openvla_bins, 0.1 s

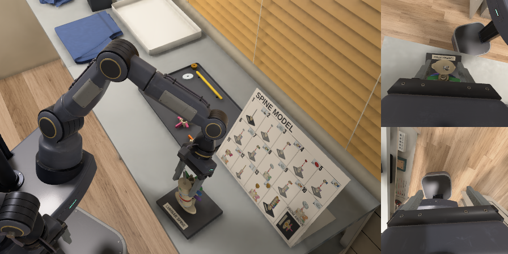R -336 315 968, 0 65 76, -53 65 -55, 110. L -18 172 1216, -38 80 46, -63 -59 51, 65. Base. Camera 1981, -1 -65 -76

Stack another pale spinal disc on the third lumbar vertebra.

128 128 128 128 128 128 255 132 119 123 128 127 127 150 128 128 128
